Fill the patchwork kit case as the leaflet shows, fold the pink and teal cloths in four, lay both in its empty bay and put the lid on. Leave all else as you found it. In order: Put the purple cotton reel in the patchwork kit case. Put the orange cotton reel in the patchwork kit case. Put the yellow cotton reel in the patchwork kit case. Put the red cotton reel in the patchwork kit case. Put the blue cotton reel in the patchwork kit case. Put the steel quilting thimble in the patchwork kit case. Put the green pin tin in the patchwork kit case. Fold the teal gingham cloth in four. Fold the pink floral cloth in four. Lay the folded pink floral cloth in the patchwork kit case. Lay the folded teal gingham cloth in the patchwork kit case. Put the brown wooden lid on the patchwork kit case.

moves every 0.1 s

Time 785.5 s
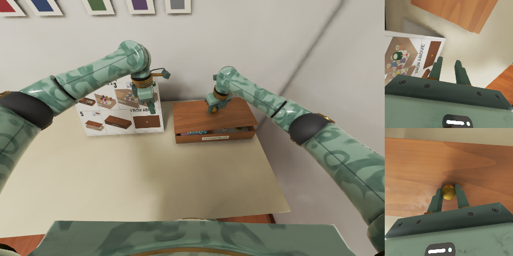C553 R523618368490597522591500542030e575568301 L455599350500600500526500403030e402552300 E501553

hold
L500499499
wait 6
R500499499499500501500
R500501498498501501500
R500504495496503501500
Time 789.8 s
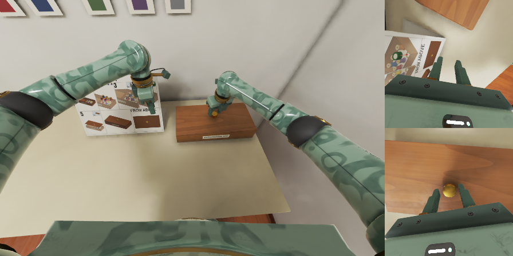C553 R525620369490597520593502538045e576568301 L455599350500600500526500403030e402552300 E501553

R500463485
R500464474
R500470464
R500474458
R500476454
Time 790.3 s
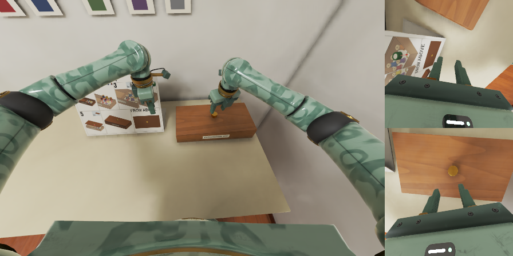C553 R526605355490597521593501537045e586564299 L455599350500600500526500403030e402552300 E501553

R500477454
R500477454
R500477456
R500480461
R500485468
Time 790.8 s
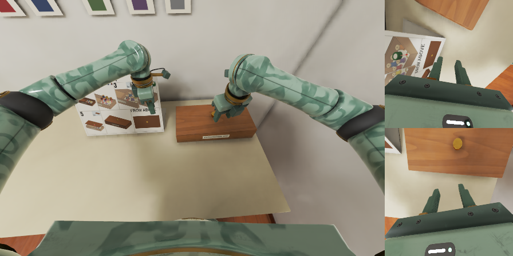C553 R526593333491597521593501538045e596556297 L455599350500600500526500403030e402552300 E501553

R500490478
R500494487
R500497494
hold
hold
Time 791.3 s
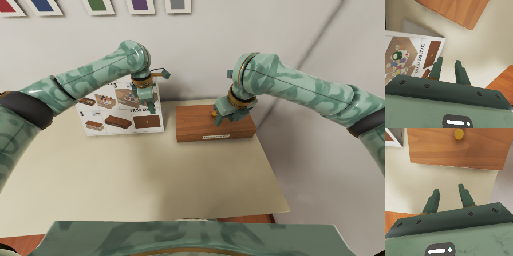C553 R526590327491598520593501538045e598553297 L455599350500600500526500403030e402552300 E501553

hold
hold
hold
hold
hold
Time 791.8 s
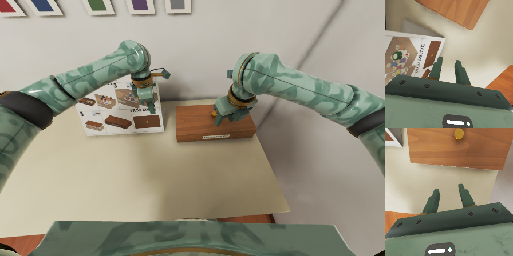C553 R526590327491598520593501538045e598553297 L455599350500600500526500403030e402552300 E501553

hold
hold
hold
hold
hold
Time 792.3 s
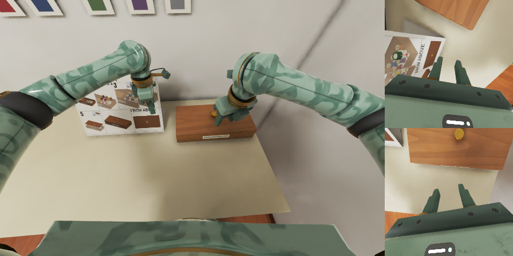C553 R526590327491598520593501538045e598553297 L455599350500600500526500403030e402552300 E501553

done
